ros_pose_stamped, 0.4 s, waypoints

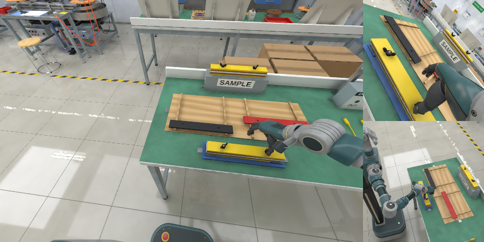R 477 -250 60, 3 1 -100, 87 49 3, 87, tips 10 -7 123, 24 94 126, 6 95 125, -10 40 66, -22 39 60. Base. Camera 127 6 573, 62 10 -78, 16 -99 0
pose: {position: {x: 0.4772, y: -0.2502, z: 0.0601}, orientation: {x: 0.505, y: 0.863, z: 0.011, w: 0.009}}
gripper: {position: 0.0866}
thumb: {thumb_x: 0.0096, thumb_y: -0.0072, thumb_z: 0.1230}
index: {index_x: 0.0237, index_y: 0.0943, index_z: 0.1255}
middle: {middle_x: 0.0064, middle_y: 0.0945, middle_z: 0.1253}
ring: {ring_x: -0.0099, ring_y: 0.0404, ring_z: 0.0662}
little: {little_x: -0.0216, little_y: 0.0388, little_z: 0.0597}
base: {forward: 0.0000, left: 0.0000, turn_left: 0.000}

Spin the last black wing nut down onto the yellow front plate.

pose: {position: {x: 0.4929, y: -0.2443, z: 0.0775}, orientation: {x: 0.507, y: 0.862, z: 0.026, w: -0.001}}
gripper: {position: 0.0802}
thumb: {thumb_x: 0.0185, thumb_y: -0.0001, thumb_z: 0.1247}
index: {index_x: 0.0236, index_y: 0.0945, index_z: 0.1255}
middle: {middle_x: 0.0064, middle_y: 0.0947, middle_z: 0.1253}
ring: {ring_x: -0.0099, ring_y: 0.0405, ring_z: 0.0662}
little: {little_x: -0.0214, little_y: 0.0387, little_z: 0.0597}
base: {forward: 0.0005, left: 0.0000, turn_left: 0.001}
